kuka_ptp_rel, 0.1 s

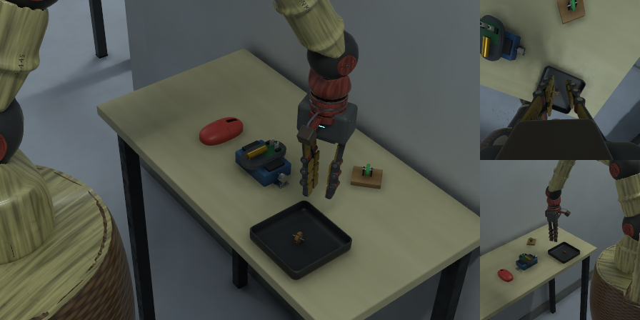R joints 27 27 34 89 0 30 -33, 535 -257 104, 0 0 -100, 10 -99 0, 26. Torso joints 337. Camera -457 -736 1063, 64 42 -64, 55 -83 0

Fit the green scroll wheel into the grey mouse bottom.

PTP_REL {A1 -0.66, A2 2.35, A3 -1.31, A4 -3.08, A5 0.21, A6 2.12, A7 -1.73}
